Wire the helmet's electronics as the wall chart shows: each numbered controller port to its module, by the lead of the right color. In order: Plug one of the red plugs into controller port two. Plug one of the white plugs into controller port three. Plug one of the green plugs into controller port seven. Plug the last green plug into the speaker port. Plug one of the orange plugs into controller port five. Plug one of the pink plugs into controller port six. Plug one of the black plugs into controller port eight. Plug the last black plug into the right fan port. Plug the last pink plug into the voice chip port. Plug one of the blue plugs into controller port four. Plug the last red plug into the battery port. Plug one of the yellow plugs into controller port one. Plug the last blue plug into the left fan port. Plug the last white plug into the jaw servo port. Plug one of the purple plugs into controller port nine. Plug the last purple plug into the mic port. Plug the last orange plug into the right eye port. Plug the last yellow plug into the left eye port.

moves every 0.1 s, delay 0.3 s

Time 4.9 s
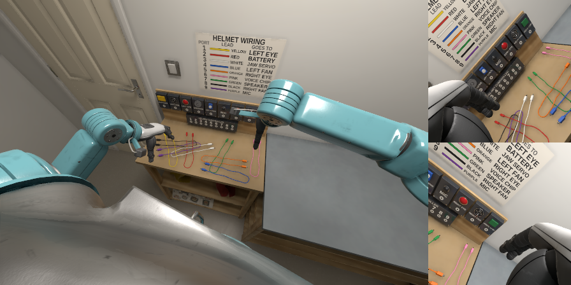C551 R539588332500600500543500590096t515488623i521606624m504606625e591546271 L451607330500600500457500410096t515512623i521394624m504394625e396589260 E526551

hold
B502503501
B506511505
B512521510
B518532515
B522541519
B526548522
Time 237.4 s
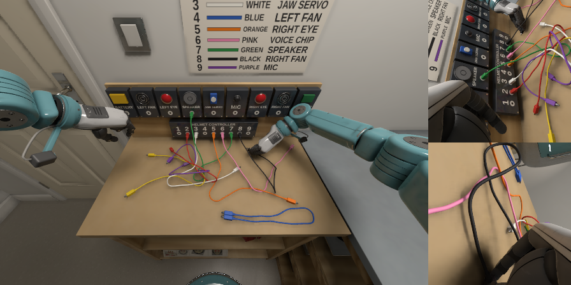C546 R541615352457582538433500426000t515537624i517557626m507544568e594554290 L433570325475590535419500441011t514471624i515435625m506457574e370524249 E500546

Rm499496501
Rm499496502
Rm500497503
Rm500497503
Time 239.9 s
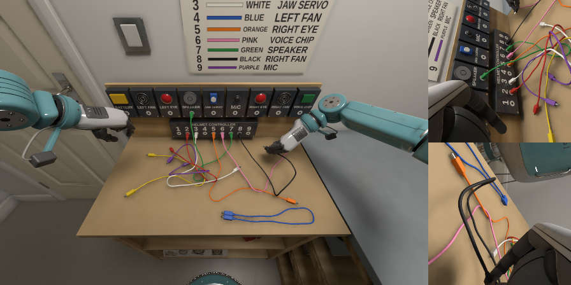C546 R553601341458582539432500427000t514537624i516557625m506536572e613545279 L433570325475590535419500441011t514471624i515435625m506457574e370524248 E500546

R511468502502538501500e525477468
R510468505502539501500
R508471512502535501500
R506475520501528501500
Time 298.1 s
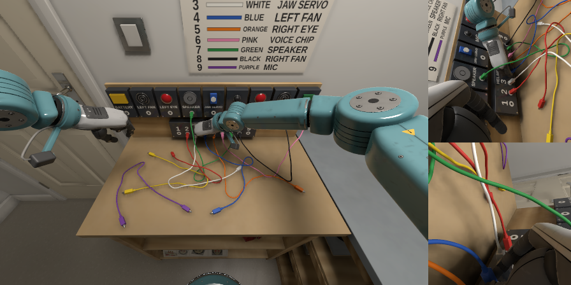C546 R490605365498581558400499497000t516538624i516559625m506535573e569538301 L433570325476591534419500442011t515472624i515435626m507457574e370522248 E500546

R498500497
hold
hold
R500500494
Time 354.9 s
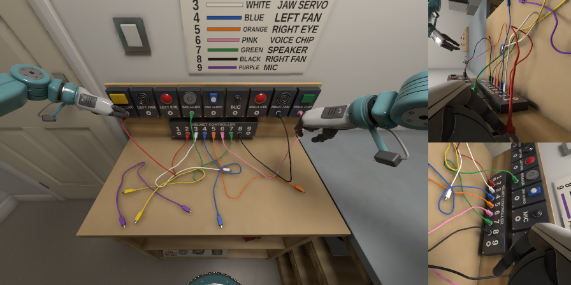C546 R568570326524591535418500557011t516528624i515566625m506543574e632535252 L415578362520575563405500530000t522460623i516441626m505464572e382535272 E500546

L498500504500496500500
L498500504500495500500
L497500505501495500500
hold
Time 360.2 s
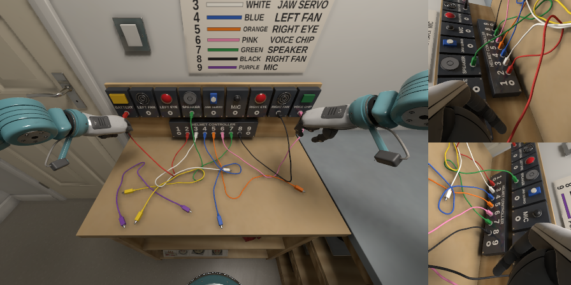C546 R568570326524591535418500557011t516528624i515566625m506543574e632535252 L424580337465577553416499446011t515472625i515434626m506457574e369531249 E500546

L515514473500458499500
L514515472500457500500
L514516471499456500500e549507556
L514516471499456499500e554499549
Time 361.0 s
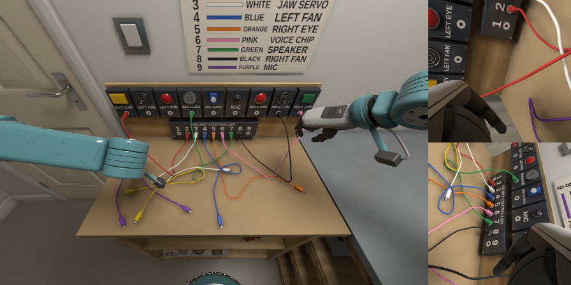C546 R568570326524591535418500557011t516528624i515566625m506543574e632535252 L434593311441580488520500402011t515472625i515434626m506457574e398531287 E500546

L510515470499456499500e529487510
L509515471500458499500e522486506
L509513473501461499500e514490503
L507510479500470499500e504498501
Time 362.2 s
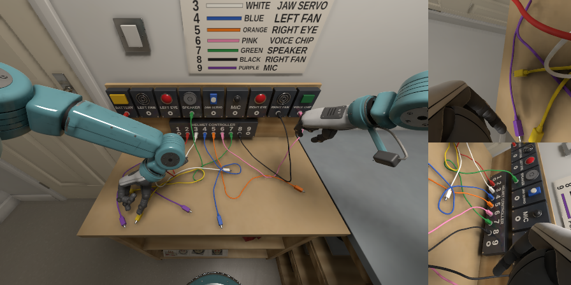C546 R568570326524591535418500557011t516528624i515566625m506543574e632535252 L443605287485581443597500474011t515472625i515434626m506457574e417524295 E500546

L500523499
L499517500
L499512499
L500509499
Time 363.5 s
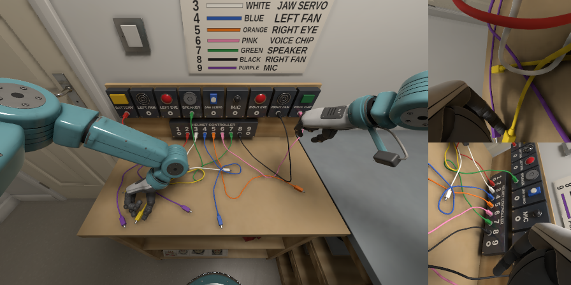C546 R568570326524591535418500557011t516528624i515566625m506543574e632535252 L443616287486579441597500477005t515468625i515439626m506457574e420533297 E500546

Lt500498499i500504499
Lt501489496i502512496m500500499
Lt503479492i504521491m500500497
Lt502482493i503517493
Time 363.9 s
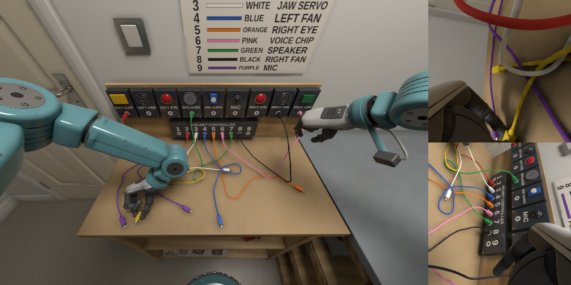C546 R568570326524591535418500557011t516528624i515566625m506543574e632535252 L443616287486579441597500477001t515465625i516441626m506457574e420533297 E500546

Lt501486495i501515494m500500497
Lt502484494i501517493m500500497
Lt503488496i502513495m500500497
Lt503486495i503514494m500500497
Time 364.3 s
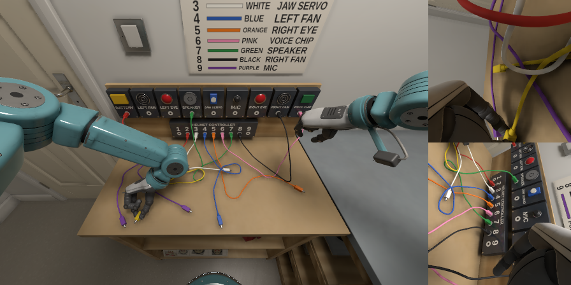C546 R568570326524591535418500557011t516528624i515566625m506543574e632535252 L443616287486579441597500477000t514464624i516442626m506456571e420533297 E500546

Lt503483494i502517493m500500497
Lt502483494m499505500
Lm499504501
Lm499504501
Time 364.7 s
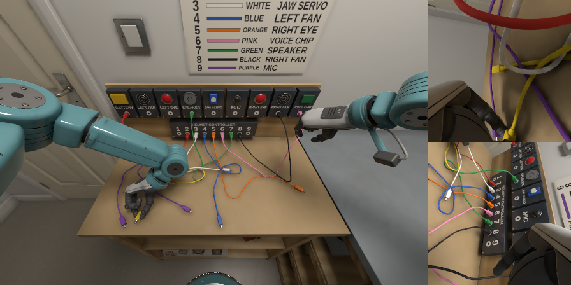C546 R568570326524591535418500557011t516528624i515566625m506543574e632535252 L443616287486579441597500477000t515464624i517442625m506456567e420533297 E500546

Lm500503502
Lm500503503
Lm500503503
hold
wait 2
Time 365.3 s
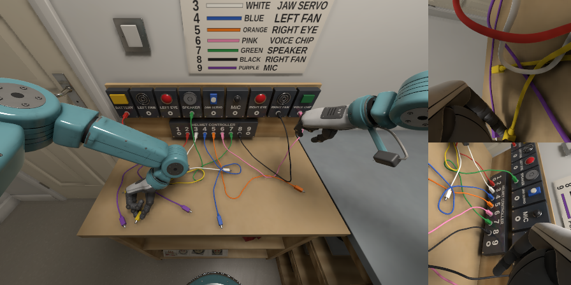C546 R568570326524591535418500557011t516528624i515566625m506543574e632535252 L443616287486579441597500477000t515464624i516442625m506464572e420533297 E500546

hold
L499491499500503500500
L499479498500507500500
L498466501499518500500
L497458504499529501500
L496459507499536501500e503462494
L497465510500539500500e507457492
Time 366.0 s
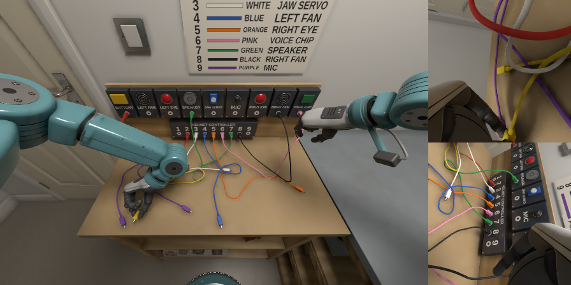C546 R568570326524591535418500557011t516528624i515566625m506543574e632535252 L442610286481579442595500469000t515464624i516442625m506464572e419527296 E500546

L498470513500540500500e506457488
L500474515500540501500e499466487
L503480519500539500500e493474486
L507487522499539500500e486484488
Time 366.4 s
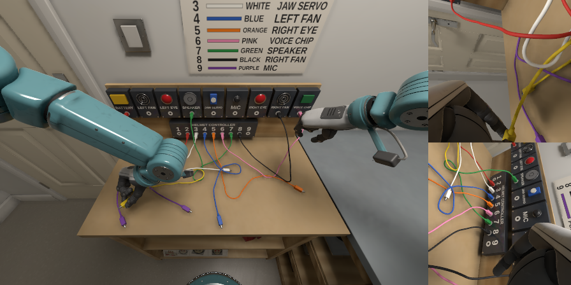C546 R568570326524591535418500557011t516528624i515566625m506543574e632535252 L440592291451579463560500420000t515464624i516442625m506464572e421509292 E500546

L510492526500540500500e480493489
L511494529500540500500e473497487
L511496530500539500500e459509486
L512498531500539499500e444528483
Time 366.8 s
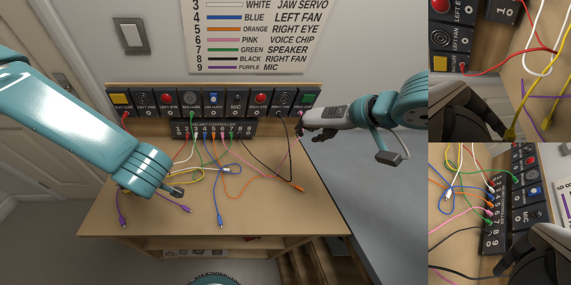C546 R568570326524591535418500557011t516528624i515566625m506543574e632535252 L442585302438579497505500400000t515464624i516442625m506464572e416501287 E500546

L511501531500540499500e439539477
L511506532501540499500e443544473
Re500503501 L514513536501540500500e458539476
L517519540501540500500e474533484
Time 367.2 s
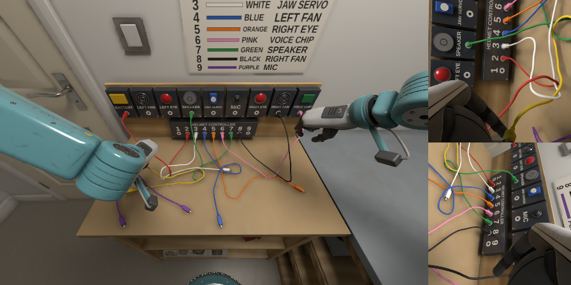C546 R568570326524591535418500557011t516528624i515566625m506543574e632535252 L447584315445579527455499411000t515464624i516442625m506464572e396510279 E500546

L518524543500540499500
L518527543500539499500
L516528542500534499500
L513526539500526498500
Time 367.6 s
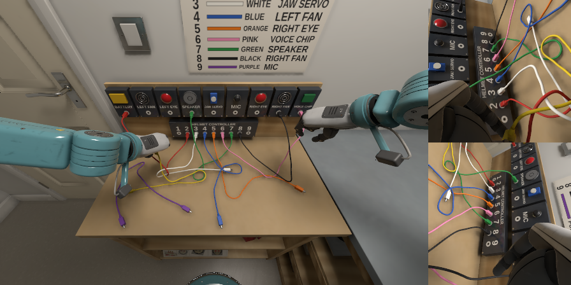C546 R568570326524591535418500557011t516528624i515566625m506543574e632535252 L455590331468578554413499451000t515464624i516442625m506464572e385523273 E500546

L506519529500514498500
L501513518500505499500
L500507508
hold
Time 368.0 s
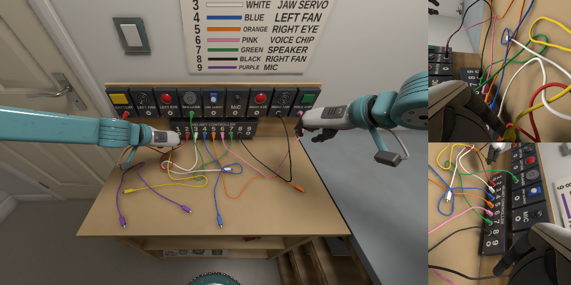C546 R568570326524591535418500557011t516528624i515566625m506543574e632535252 L462601349496578562400499494000t515464624i516442625m506464572e394521282 E500546

hold
hold
hold
hold
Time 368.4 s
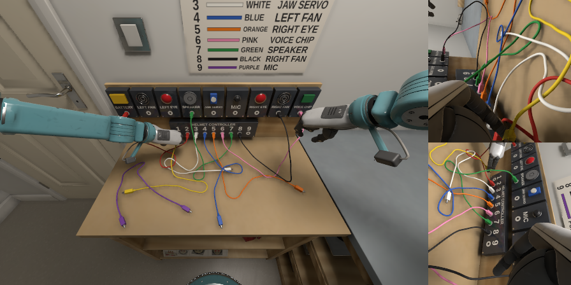C546 R568570326524591535418500557011t516528624i515566625m506543574e632535252 L462603352497578562400500496000t515464624i516442625m506464572e396522284 E500546

L499504509501499500500
L498506517502498500500
L499505518502498500500
L500502515
L500500512
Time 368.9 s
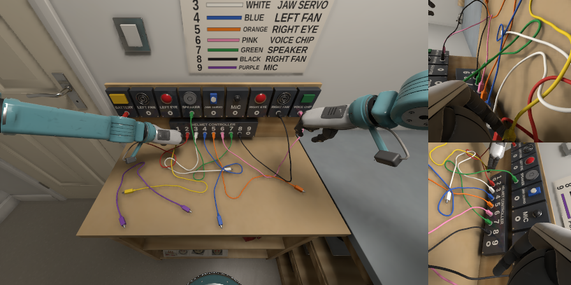C546 R568570326524591535418500557011t516528624i515566625m506543574e632535252 L462604354497578563400500495000t515464624i516442625m506464572e397524285 E500546

L499499510
L499499508
L500500506
L500500503
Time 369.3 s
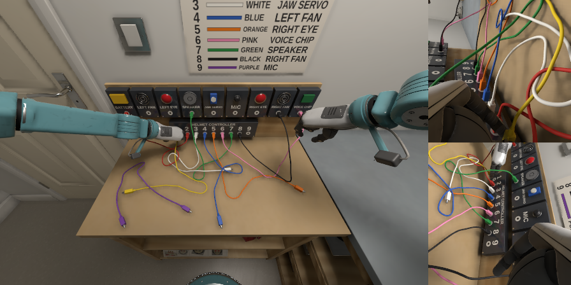C546 R568570326524591535418500557011t516528624i515566625m506543574e632535252 L461605361496577564400500493000t515464624i516442625m506464572e400524287 E500546

hold
hold
hold
L498500505500502500500
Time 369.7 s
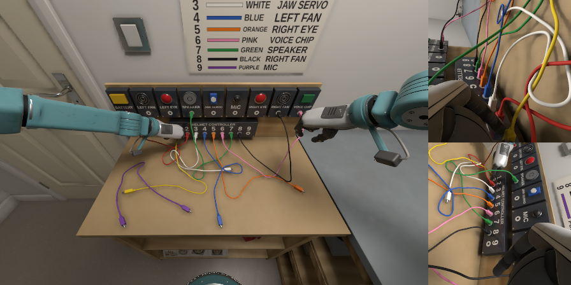C546 R568570326524591535418500557011t516528624i515566625m506543574e632535252 L461605362496577564400500493000t515464624i516442625m506464572e402524288 E500546

L496500508500505500500
L495500510501506500500
L495500510501504501500
L496500509501502501500
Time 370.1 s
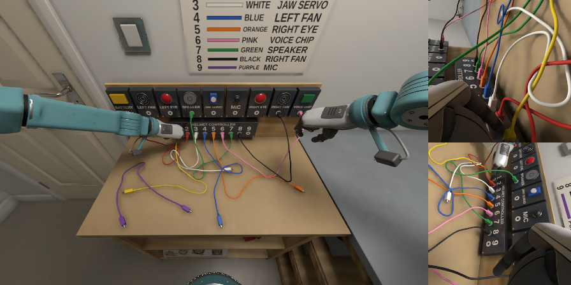C546 R568570326524591535418500557011t516528624i515566625m506543574e632535252 L461605363499577564400501497000t516464624i516443625m506464572e404522289 E500546

L497499508
L498500507501498501500
L498501507500496501500
hold
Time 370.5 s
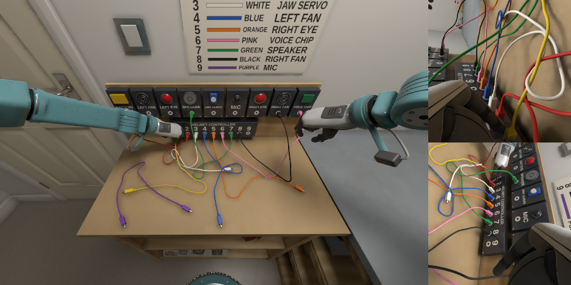C546 R568570326524591535418500557011t516528624i515566625m506543574e632535252 L461605364502577564400500502000t517464624i516442625m506464572e405521290 E500546

L497502506
L496502506501499500500
hold
hold
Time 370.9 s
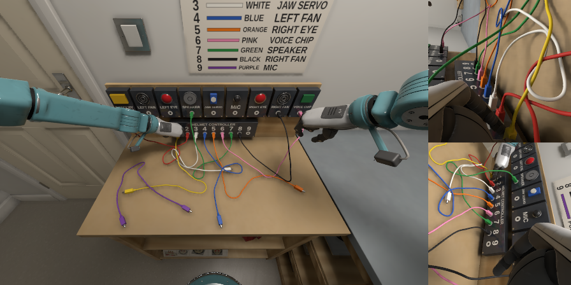C546 R568570326524591535418500557011t516528624i515566625m506543574e632535252 L461605364500577563400500500000t518464624i516443625m506464572e406521290 E500546

L498502507
hold
L498502507
L498502506
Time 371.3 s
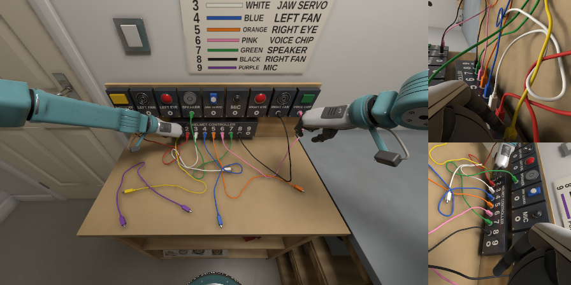C546 R568570326524591535418500557011t516528624i515566625m506543574e632535252 L461605364500577563400500500000t518464624i516442625m506464572e405522290 E500546

hold
L497501506
hold
hold
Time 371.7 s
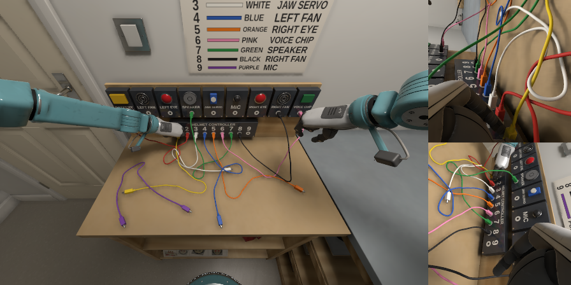C546 R568570326524591535418500557011t516528624i515566625m506543574e632535252 L461605365500577564400500499000t518464624i516442625m506464572e406522290 E500546

L499501501501497500500
L500501497501494500500
L500500497
hold
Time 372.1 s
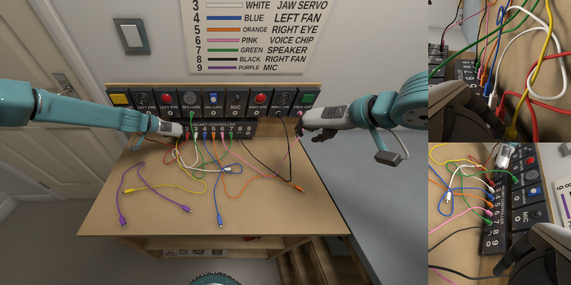C546 R568570326524591535418500557011t516528624i515566625m506543574e632535252 L461605365500577564400500499000t518464624i516442625m506464572e405522290 E500546

L500500498
hold
Lt500487496i502513496
Lt501496499i501505499
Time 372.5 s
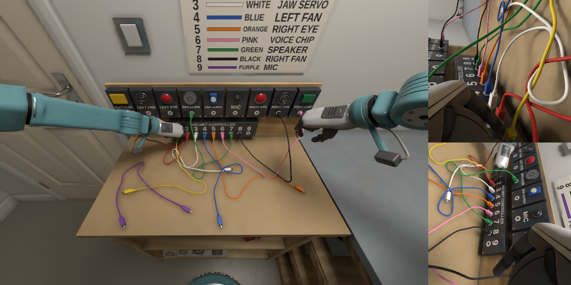C546 R568570326524591535418500557011t516528624i515566625m506543574e632535252 L461605364497577564400500494000t516464624i516442625m506464572e403524289 E500546

Lt500501500i500499500
Lt500501500
Lt501502499i500499499
Lt501502500i500498500
Lt500506500i499495500m500499501
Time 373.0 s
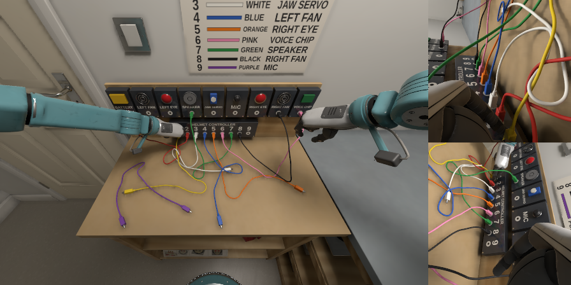C546 R568570326524591535418500557011t516528624i515566625m506543574e632535252 L461605364497577564400500494000t516465625i516440626m506464572e403524289 E500546

Li499495500m500496501
Lt499504500
Lm500495501
Lm500497502
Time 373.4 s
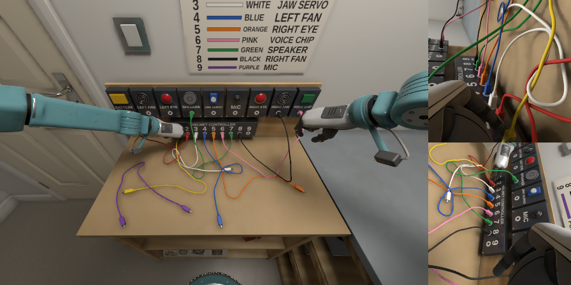C546 R568570326524591535418500557011t516528624i515566625m506543574e632535252 L461605364497577564400500494006t516470624i515436626m506463573e403524289 E500546

Lm500497502
L500499499m500498500
L500495495m500498500
L500489490
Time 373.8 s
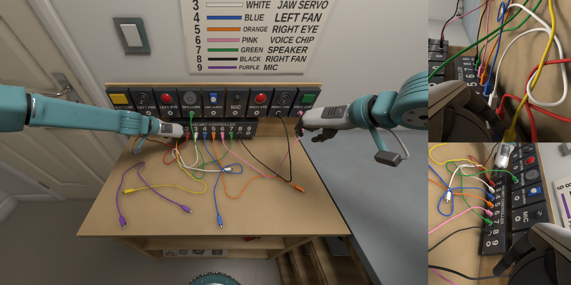C546 R568570326524591535418500557011t516528624i515566625m506543574e632535252 L461605364497577564400500494010t516472624i515434626m506458574e403524289 E500546

L500479483
L500472477
L500469473
L501470472
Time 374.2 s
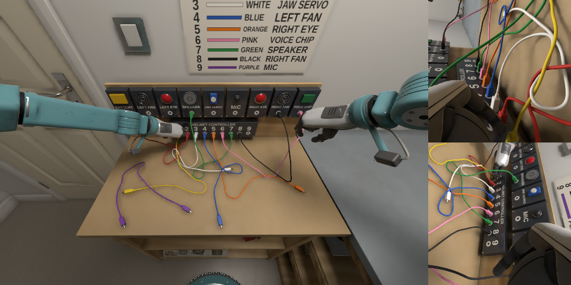C546 R568570326524591535418500557011t516528624i515566625m506543574e632535252 L461601360497577564400500494011t516472624i515434626m506457574e400520286 E500546

L501471473
L500475476
L500481483
L500489489
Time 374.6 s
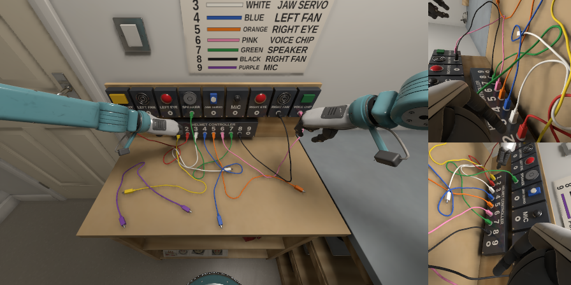C546 R568570326524591535418500557011t516528624i515566625m506543574e632535252 L462588349497576564400500494011t516472624i515434626m506457574e394509278 E500546

L500495495
hold
hold
hold
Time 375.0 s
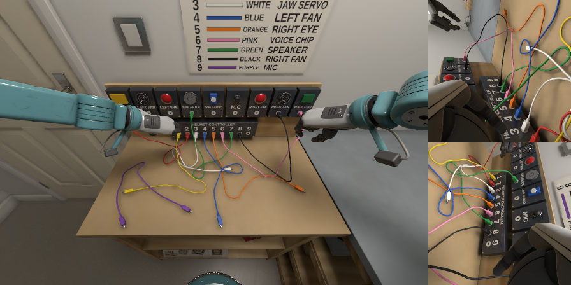C546 R568570326524591535418500557011t516528624i515566625m506543574e632535252 L461581342497577564400500494011t516472624i515434626m506457574e392504273 E500546

L505502496499493500500
L510504491499485500500
L513506486499476501500e494535512
L515507483500470501500e509529522
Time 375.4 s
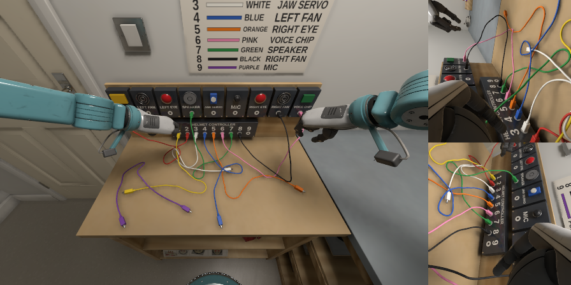C546 R568570326524591535418500557011t516528624i515566625m506543574e632535252 L463582341492577563401500487011t516472624i515434626m506457574e392506274 E500546

L519508480500465500500e532518532
L522508479500461499500e553510539
L523510478500458500500e567508540
L522511478500457500500e577509534
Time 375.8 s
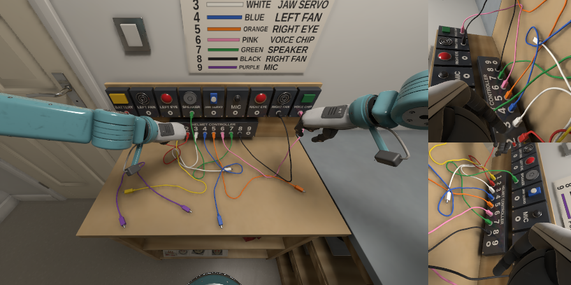C546 R568570326524591535418500557011t516528624i515566625m506543574e632535252 L468584334469578554413499451011t516472624i515434626m506457574e396517282 E500546

L522511477500457500500e577511525
L521511477500457500500e573515516
L520510478500457501500e566513508
L519510478500457500500e559515502
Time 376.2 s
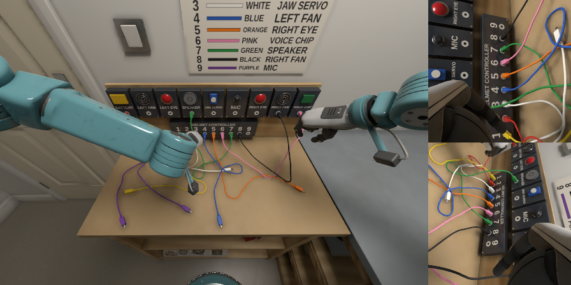C546 R568570326524591535418500557011t516528624i515566625m506543574e632535252 L476589324444579526458500409011t516472624i515434626m506457574e426521297 E500546

L519510478500457500500e550516498
L518510478500457500500e545508494
L517510478500458499500e541500491
L517510478501458499500e534499490
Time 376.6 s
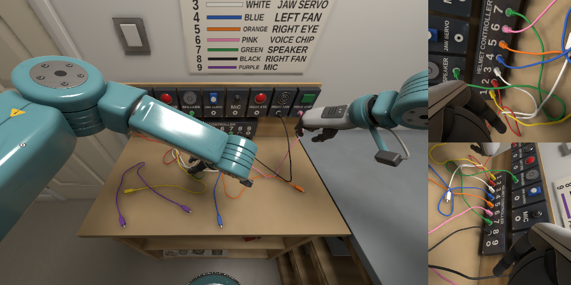C546 R568570326524591535418500557011t516528624i515566625m506543574e632535252 L484593313440579487521500402011t516472624i515434626m506457574e451527299 E500546

L516510478501457499500e527505492
L515511477500457499500e518510495
L514511476500458499500e508515499
L515510475501458499500
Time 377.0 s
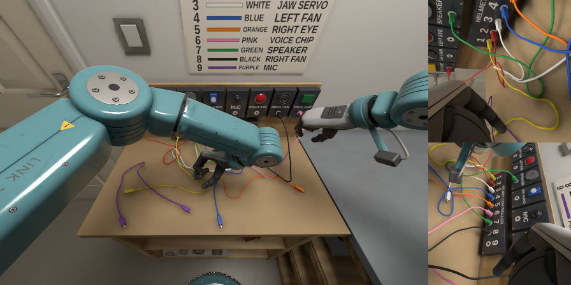C546 R568570326524591535418500557011t516528624i515566625m506543574e632535252 L492598302460580455575500434011t516472624i515434626m506457574e466529295 E500546

L514510476501459500500e488523504
L512509477500462500500e479530506
L509508481500469500500e477530505
L506505487500478500500e484515504
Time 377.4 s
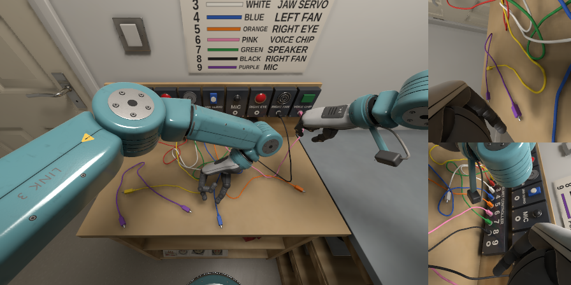C546 R568570326524591535418500557011t516528624i515566625m506543574e632535252 L500602291494581441599500490011t516472624i515434626m506457574e466536295 E500546

L503502493500488500500e494500503
L501501498500495500500e498496501
hold
hold
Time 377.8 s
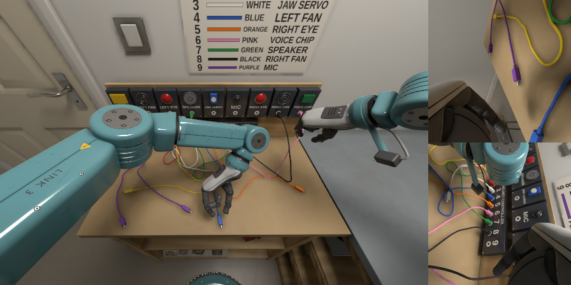C546 R568570326524591535418500557011t516528624i515566625m506543574e632535252 L504604285514581443597500524011t516472624i515434626m506457574e459543297 E500546

hold
L501512499501501500500e502511499
L502523497e504522497
L501524498501501501500e503524495
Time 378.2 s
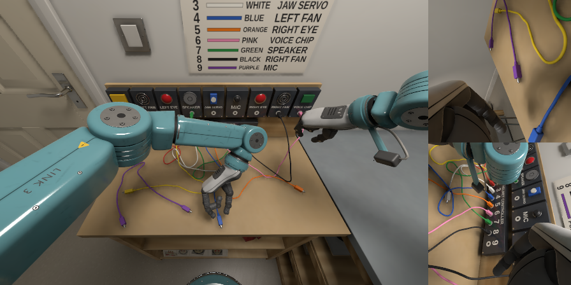C546 R568570326524591535418500557011t516528624i515566625m506543574e632535252 L504605285515581443597500525011t516472624i515434626m506457574e459543297 E500546

L500518500e500520495
L500513500e500515497
L500509500e500511498
hold
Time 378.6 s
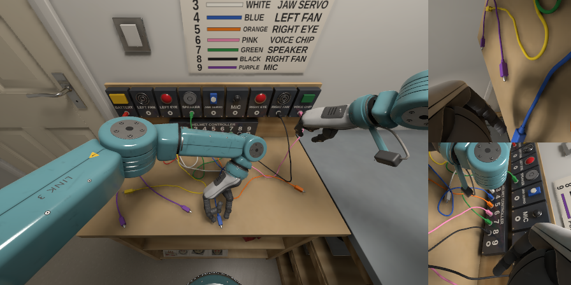C546 R568570326524591535418500557011t516528624i515566625m506543574e632535252 L505614284513582444597500523011t516472624i515434626m506457574e460552295 E500546

L500501500
hold
hold
Lt500496500i500506500
